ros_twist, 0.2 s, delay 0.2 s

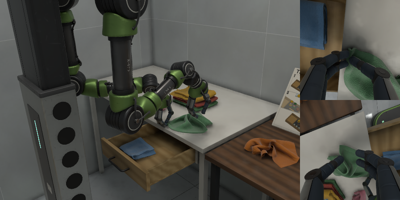R 476 -162 902, 11 5 -99, -97 23 -10, 25, tips 0 -22 146, 12 20 147, -12 20 146. L 433 25 795, 3 -4 -100, 100 5 3, 0, tips 0 7 140, 12 -9 143, -12 -9 143. Base. Camera -414 -1013 1479, 55 75 -38, 79 -61 -5

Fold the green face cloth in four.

right_twist: {linear: {x: 0.000, y: 0.000, z: 0.000}, angular: {x: 0.00, y: 0.00, z: 0.00}}
right_gripper: {position: 0.025}
right_thumb: {thumb_x: 0.000, thumb_y: 0.000, thumb_z: 0.000}
right_index: {index_x: 0.000, index_y: 0.000, index_z: 0.000}
right_middle: {middle_x: 0.000, middle_y: 0.000, middle_z: 0.000}
left_twist: {linear: {x: 0.000, y: 0.000, z: 0.000}, angular: {x: 0.00, y: 0.00, z: 0.00}}
left_gripper: {position: 0.000}
left_thumb: {thumb_x: 0.000, thumb_y: -0.008, thumb_z: -0.005}
left_index: {index_x: 0.000, index_y: 0.010, index_z: -0.004}
left_middle: {middle_x: 0.000, middle_y: 0.008, middle_z: 0.000}
cmd_vel: {linear: {x: 0.000, y: 0.000}, angular: {z: 0.00}}
